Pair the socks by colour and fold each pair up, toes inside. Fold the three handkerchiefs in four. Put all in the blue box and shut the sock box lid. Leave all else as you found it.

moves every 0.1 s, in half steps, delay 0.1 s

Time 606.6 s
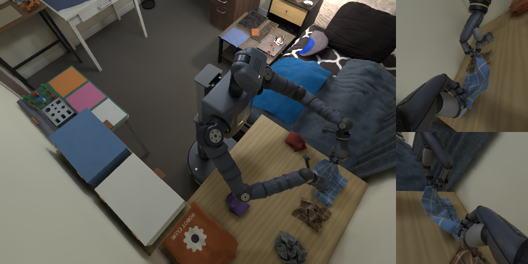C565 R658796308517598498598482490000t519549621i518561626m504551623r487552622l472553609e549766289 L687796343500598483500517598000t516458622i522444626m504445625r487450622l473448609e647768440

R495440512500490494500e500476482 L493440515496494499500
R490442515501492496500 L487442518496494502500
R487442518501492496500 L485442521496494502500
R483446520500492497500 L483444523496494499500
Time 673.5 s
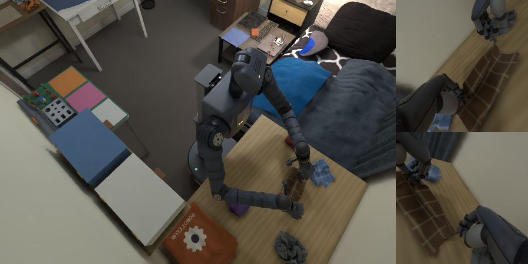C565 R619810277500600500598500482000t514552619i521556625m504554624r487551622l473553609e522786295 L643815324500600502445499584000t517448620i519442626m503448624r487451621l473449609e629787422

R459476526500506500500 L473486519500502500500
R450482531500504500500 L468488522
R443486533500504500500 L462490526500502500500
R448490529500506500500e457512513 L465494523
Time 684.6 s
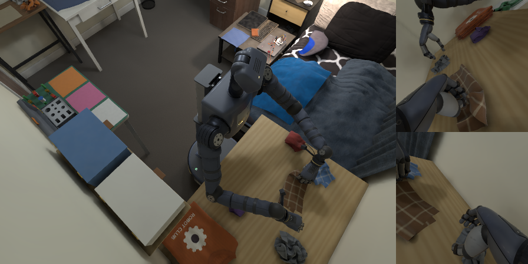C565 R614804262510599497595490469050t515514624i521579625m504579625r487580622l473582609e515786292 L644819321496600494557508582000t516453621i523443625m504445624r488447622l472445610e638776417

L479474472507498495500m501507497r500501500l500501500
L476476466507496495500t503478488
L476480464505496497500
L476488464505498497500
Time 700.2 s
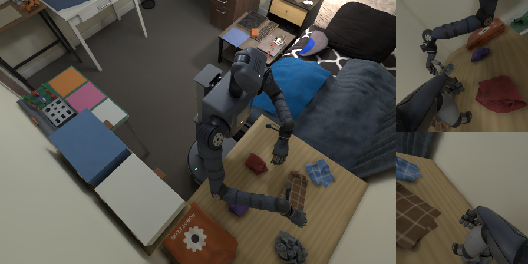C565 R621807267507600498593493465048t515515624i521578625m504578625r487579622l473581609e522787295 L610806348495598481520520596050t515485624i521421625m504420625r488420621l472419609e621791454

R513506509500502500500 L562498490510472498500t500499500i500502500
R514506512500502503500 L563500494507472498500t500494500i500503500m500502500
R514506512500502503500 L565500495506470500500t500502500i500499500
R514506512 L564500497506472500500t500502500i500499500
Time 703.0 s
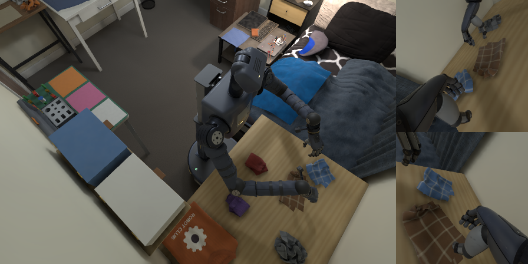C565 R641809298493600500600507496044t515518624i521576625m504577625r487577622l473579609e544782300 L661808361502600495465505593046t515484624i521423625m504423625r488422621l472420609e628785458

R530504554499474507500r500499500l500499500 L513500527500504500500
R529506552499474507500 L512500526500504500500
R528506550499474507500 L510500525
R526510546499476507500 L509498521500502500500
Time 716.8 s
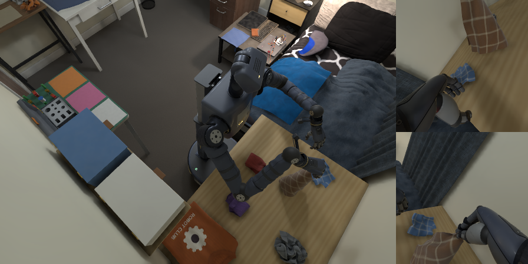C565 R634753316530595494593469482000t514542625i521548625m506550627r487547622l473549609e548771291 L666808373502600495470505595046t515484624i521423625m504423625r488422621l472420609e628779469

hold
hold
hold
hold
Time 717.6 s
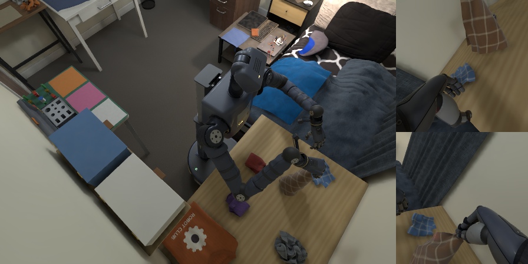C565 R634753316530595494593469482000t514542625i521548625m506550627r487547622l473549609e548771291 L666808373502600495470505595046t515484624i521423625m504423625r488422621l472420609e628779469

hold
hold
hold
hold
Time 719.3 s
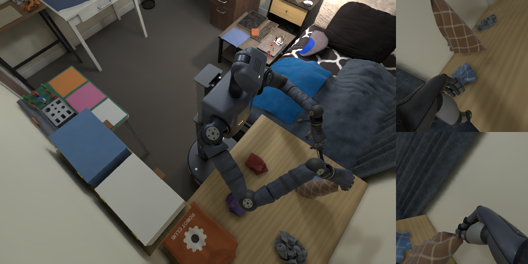C565 R660744295542590489588457480000t514542625i521548625m506550627r487547622l473549609e548738275 L666808373502600495470505595046t515484624i521423625m504423625r488422621l472420609e628779469

R513480461e492472491
R503492484500502497500
R500498497
hold
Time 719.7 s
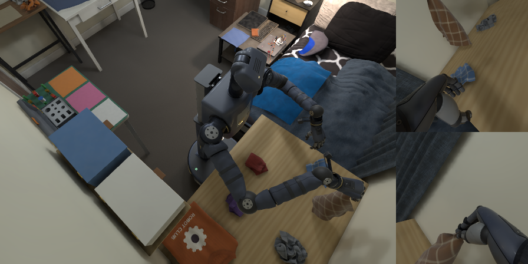C565 R663740288545588488586453477000t514542625i521548625m506550627r487547622l473549609e547734274 L666808373502600495470505595046t515484624i521423625m504423625r488422621l472420609e628779469

hold
hold
hold
hold
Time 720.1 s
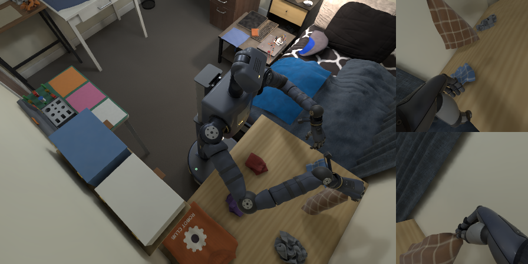C565 R663740288545588488585453477000t514542625i521548625m506550627r487547622l473549609e547734274 L666808373502600495470505595046t515484624i521423625m504423625r488422621l472420609e628779469

R493506499 L498498499
R486512498500500503500 L495498496
R481516497502500504500 L492496493
R480518496502500504500 L492496493
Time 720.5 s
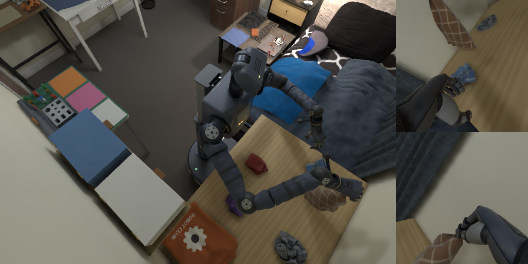C565 R661742288545589488586454477000t514542625i521548625m506550627r487547622l473549609e546735274 L666807372502600495470505595046t515484624i521423625m504423625r488422621l472420609e628779469

R477520496502500504500 L492496493
R476522498502500504500 L491496492
R471524496500500506500 L489496491500498500500
R469526497502500507500 L488496490
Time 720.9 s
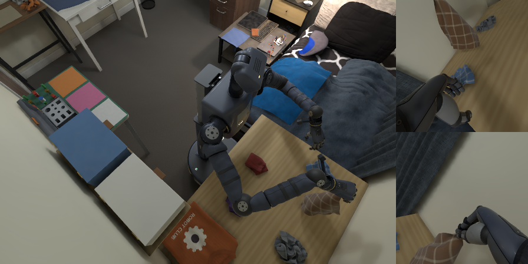C565 R656747287541590489587457477000t514542625i521548625m506550627r487547622l473549609e540737272 L664807370502600495470505595046t515484624i521423625m504423625r488422621l472420609e628780467

R467528495502500507500 L488496490
R467530495502500507500 L488496490
R466532494502500507500 L488496490500498500500
R464532496502500507500 L486496488
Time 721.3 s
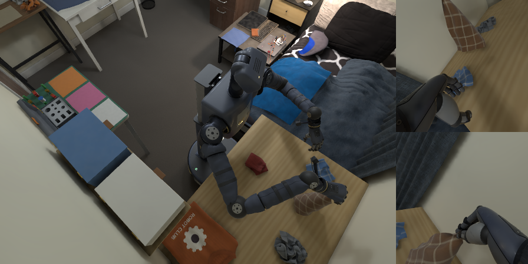C565 R648753286537592490589462476000t514542625i522548625m506550627r487547622l473549609e534740270 L661806368502600495469505595046t515484624i521423625m504423625r488422621l472420609e628781466

R464532496502500507500 L484496488
R463534497502500507500e465506491 L484498488500498500500
R461534496502500507500e465502491 L485500487
R461536496503500508500 L485500487
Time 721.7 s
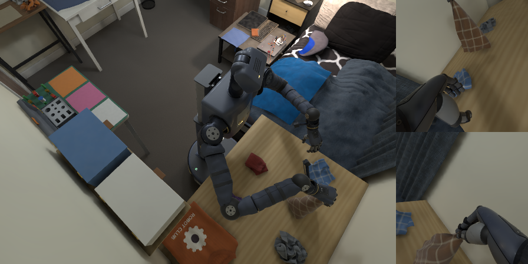C565 R640761285532594491591467476000t514542625i522548625m506550627r487547622l473549609e527741268 L658805365502600495468505594046t515484624i521423625m504423625r488422621l472420609e628783463

R461536496503500508500 L484500488
R463534494502500507500 L482500487500498500500
R461534496500500506500 L482500487
R461536496500500506500 L482500487
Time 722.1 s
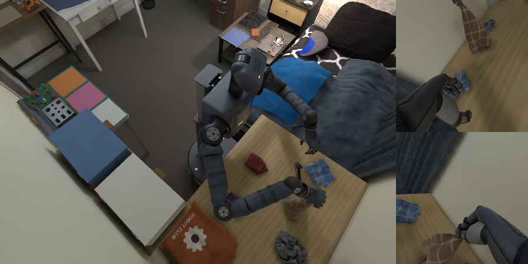C565 R632768284528596493593471475000t514542625i522548625m506550627r487547622l473549609e521743267 L655805363502600495467505594046t515484624i521423625m504423625r488422621l472420609e627784461

R464534496500500506500 L484500488
R466532497502500507500 L484500488
R466532497 L482500490
R467532498502500504500 L482502490
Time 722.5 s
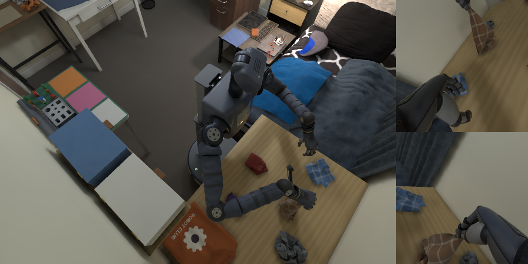C565 R624775283524597493594476475000t514543625i522549625m506550627r487547622l473549609e514745267 L651805360502600495467505594046t515484624i521423625m504423625r488422621l472420609e626785459

R467530498502500504500 L482502490
R469528497500500506500 L485502490500498500500
R471526496500500506500 L487502491
R474524499502500504500 L487502491
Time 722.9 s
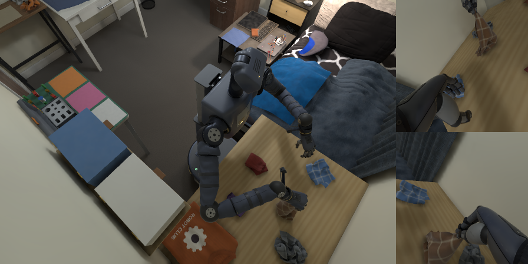C565 R616783283520598494594479475000t514543625i522549625m506550627r487547622l473549609e505746267 L647806358502600495466505594046t515484624i521423625m504423625r488422621l472420609e625787456

R477520499502500504500 L485502493
R479520497 L488502492
R480518499500500503500 L491502495
R484514500 L493502496
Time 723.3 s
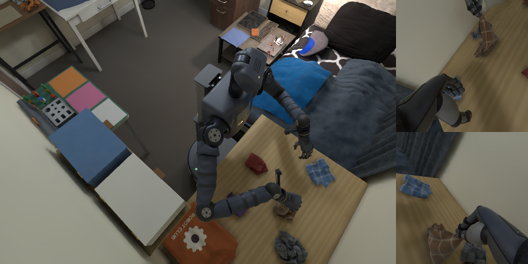C565 R611787283518598495595481475000t514543625i522549625m506550627r487547622l473549609e502746267 L644806356502600495466505594046t515484624i521423625m504423625r488422621l472420609e624788455

R493506499502500501500 L494500498
hold
R500500500
hold
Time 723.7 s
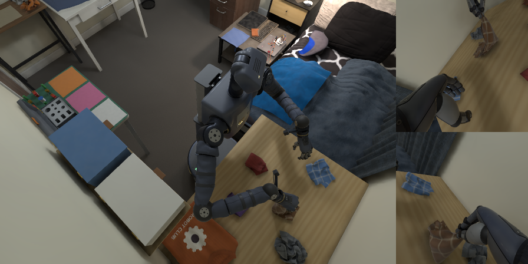C565 R609789282517598496595483474000t514543625i522549625m506550627r487547622l473549609e500746267 L643806356502600495466505594046t515484624i521423625m504423625r488422621l472420609e624789455

L500500500
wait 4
L500500497t500499500i500501500m500501500
L499500489500504500500t500495500i500505500m500505500r500504500l500504500
L499500480497508500500
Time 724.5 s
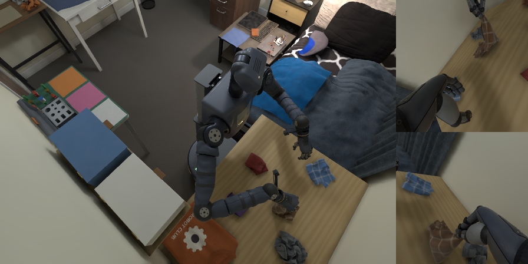C565 R609789282517598496595483474000t514543625i522549625m506550627r487547622l473549609e500746267 L643806355502600495466505594045t515483624i521423625m504423625r488422621l472420609e624789454

L498500472496510499500t500495500i500505500m500505500r500504500l500504500
L497502466496512499500t500496500i500504500m500504500r499504500l500505500
L497502463494516500500i500502500m500501500r499504500
L496502459494518500500t501487497i500507499m500504499r500503500
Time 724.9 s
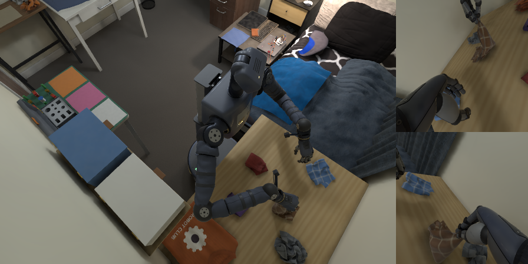C565 R609789282517598496595483474000t514543625i522549625m506550627r487547622l473549609e500746267 L643807348502600492475508596033t515477624i521430625m504430625r487428621l472427609e625789450

L497502455493518499500t500497500i500502500m500501500
L495502454492518501500t501490498i500506499m500504499
L495502451492520501500t499506501i500497500m500499500
L493504449490522499500
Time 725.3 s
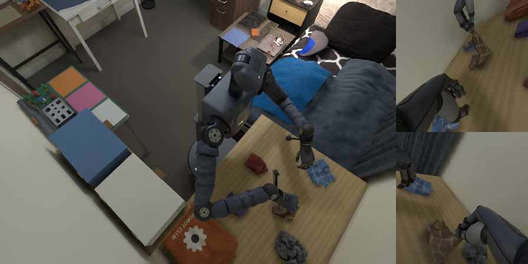C565 R609789282517598496595483474000t514543625i522549625m506550627r487547622l473549609e500746267 L642807338500599487489513599020t516468623i521435625m504433625r488430621l472428609e627789443

L492506448490522499500i500496501m500498501
L490506447490522499500
L490508447490524499500
L490508447490524499500t501500500i500501500r500501500l500501500
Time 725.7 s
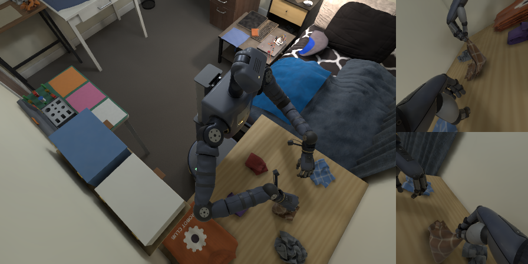C565 R609789282517598496595483474000t514543625i522549625m506550627r487547622l473549609e500746267 L640809326498598480506520598030t515476624i521430626m504431625r488430621l472428609e629788435

L489508448492524501500t501495499i500503499m500502499
L488510450492522501500t501500500i500501500m500501500
L487514447492522501500t500497500i500502500m500501500
L484518444490522502500t500494499i500504499m500502499
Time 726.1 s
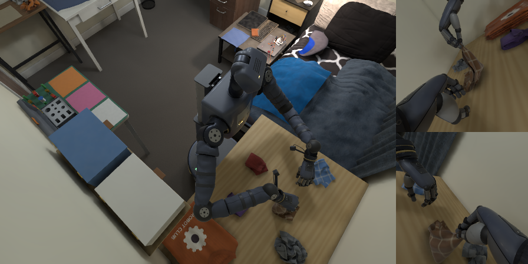C565 R609789282517598496595483474000t514543625i522549625m506550627r487547622l473549609e500746267 L637811314493597475524526594027t515474624i521432625m504432625r488431621l472429609e630786425

L486520446492522503500t500501501i500499500m499500500
L486524449492520503500m500499501
L485526456492518503500m500499501
L487528465492518503500
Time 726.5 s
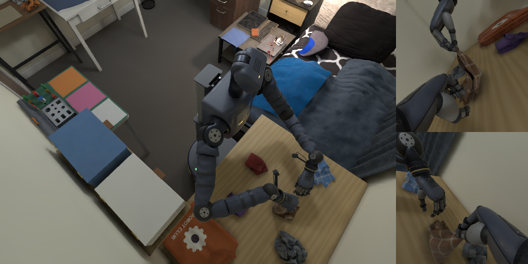C565 R609789282517598496595483474000t514543625i522549625m506550627r487547622l473549609e500746267 L633816302486595471538532587027t515474625i521432625m504432626r488431621l472429609e628784412

L490528475493516502500
L493530484494512500500
L495530490
L495530493
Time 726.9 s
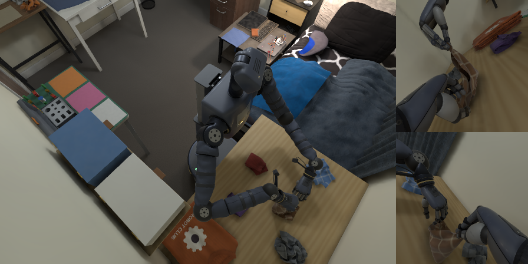C565 R609789282517598496595483474000t514543625i522549625m506550627r487547622l473549609e500746267 L631823297482593468546537581028t515474625i521432625m504432626r488431621l472429609e625783403

L495530496500500500500
L497526497
L495514493
L494506489
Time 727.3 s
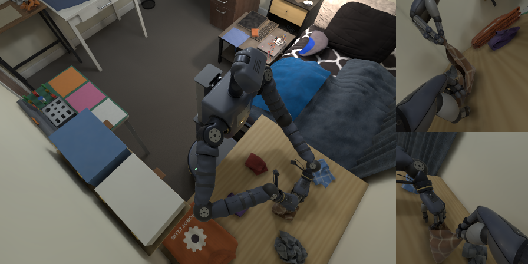C565 R609789282517598496595483474000t514543625i522549625m506550627r487547622l473549609e500746267 L630828296481593468546537580027t515474624i521432625m504432626r488431621l472429609e623783401

L492506488
L492506488t499502500
L494506492
hold
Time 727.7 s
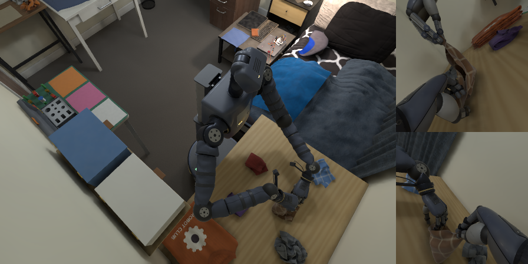C565 R609789282517598496595483474000t514543625i522549625m506550627r487547622l473549609e500746267 L629828293482593468547537580028t515474624i521432625m504432626r488431621l472429609e622782399

L498506499
hold
Lt500498500i500503500m500503500r500503500l500503500
L498506499t500493499i500504499m500503499r500507500l500506500
L498506496t501484496i500508498m500505498l500506500
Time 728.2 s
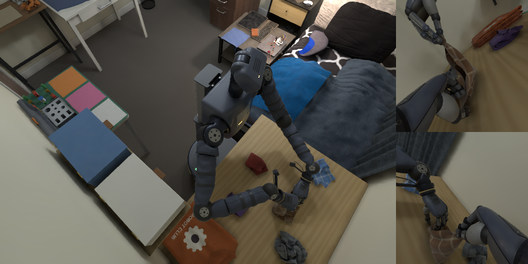C565 R609789282517598496595483474000t514543625i522549625m506550627r487547622l473549609e500746267 L629828293482593468547537581023t515471624i521434625m504434625r488434621l472432609e622782398

L497504495t502476491i499512496m500507497r500505500l500505500
L495500496t503473488i499515495m500508497
L495500496t502482492m500507498r500502500l500502500
L495502496i500510497r500502500l500502500
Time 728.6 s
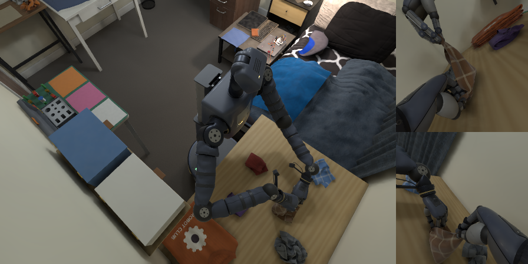C565 R609789282517598496595483474000t514543625i522549625m506550627r487547622l473549609e500746267 L628829292482593468546537581000t516453618i520441623m504442622r488439621l472437609e621782397

Lt503487494i500513496m501504500r500503500l500503500
L498502499t503486493i500514495m501504499r500504500l500504500
Lt502485493i499515495m500504499
Lm500504499r500503500l501503500
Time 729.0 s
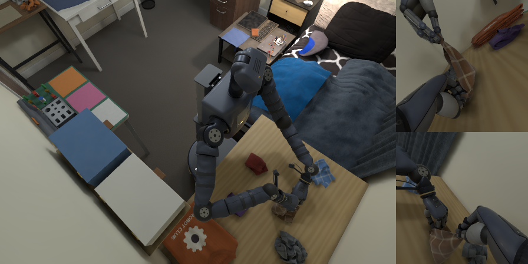C565 R609789282517598496595483474000t514543625i522549625m506550627r487547622l473549609e500746267 L627829291482593468546537581000t517452619i522441624m505444622r488443621l472441609e621782397

Lt502484492i499516494m500505499
Lt503483492i499517494r500502500l500502500
Lr500502500l500502500
Lt502482491i498518493m500506498r500502500l500502500
Li498519493r500502500l500502500
Lt503482490r500502500l500502500
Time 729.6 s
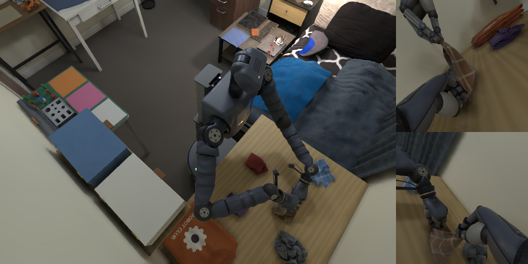C565 R609789282517598496595483474000t514543625i522549625m506550627r487547622l473549609e500746267 L628829292482593468546537581000t516451620i522441625m504446624r488447621l473445609e621782397

Lt503481490m501506497
Li499519492l500501500
Lm501507498r500501500
Lm500507497l500501500
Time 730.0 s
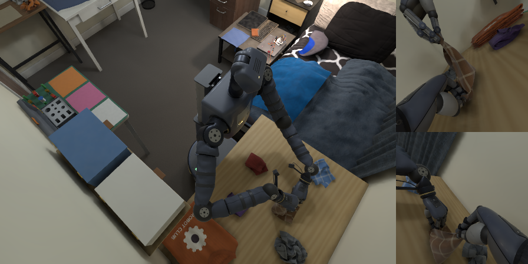C565 R609789282517598496595483474000t514543625i522549625m506550627r487547622l473549609e500746267 L628829292482593468546537581000t515451620i521441626m504446624r488448621l472446609e621782397

Li499520492r500501500
Lt504480489r500501500
Lm501507497l500501500
Li498521491
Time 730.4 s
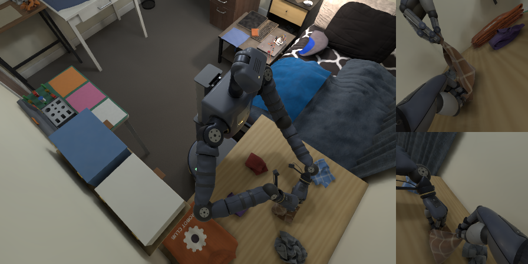C565 R609789282517598496595483474000t514543625i522549625m506550627r487547622l473549609e500746267 L628829292482593468546537581000t515450620i522441626m503447624r488449621l472447609e621782397

Lr500501500
Lm501507496
Lt502482490i491515493m501507496r500501500l500501500
hold
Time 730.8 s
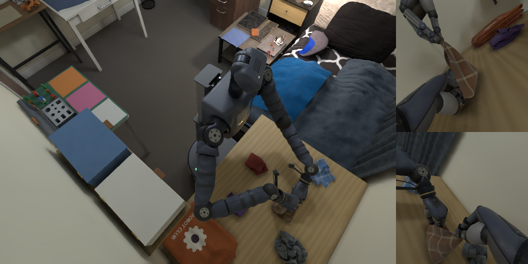C565 R609789282517598496595483474000t514543625i522549625m506550627r487547622l473549609e500746267 L627829292482593468546537581000t516446618i527446625m504449623r488450621l472448609e621782397

Li493516493
Li497519492
hold
Lm501507497
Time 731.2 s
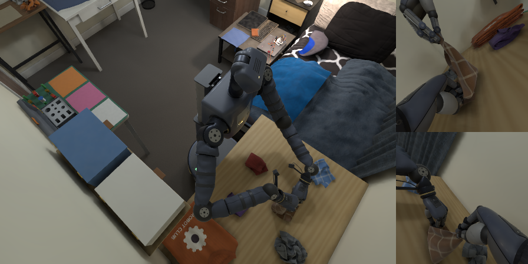C565 R609789282517598496595483474000t514543625i522549625m506550627r487547622l473549609e500746267 L627829292482593468546537581000t514445618i519443626m503448623r488451621l472449609e621782397

hold
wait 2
R502496501 L503488505500498500500
R504492501 L506476508501494498500
R506488502498500499500 L506470511501492498500
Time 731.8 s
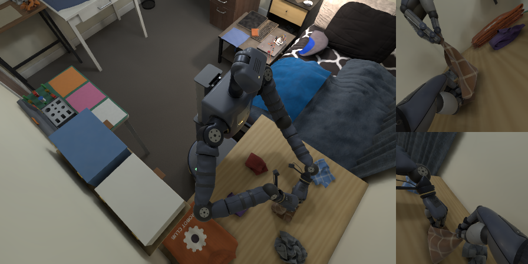C565 R609789282517598496595483474000t514543625i522549625m506550627r487547622l473549609e501746267 L628827292482593468545537581000t513445618i519442626m502448624r488451621l472449609e622783399

R507486504 L508466512503492500500
R506486505e505492497 L510462513503492500500
R507484504e504490495 L511460515503490500500
R507484504500500497500 L511460520503488500500i501521491
